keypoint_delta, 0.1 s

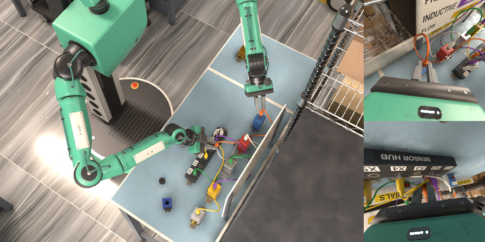R 90 1689 704, 77 63 2, 6 -11 99, 13. L 290 1635 840, 14 70 -70, -98 0 -19, 13. Base. Camera 1759, -3 90 44, 100 3 0

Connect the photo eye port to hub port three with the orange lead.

R484499501507490503505495477 L500500500512499503487499498 B500500500
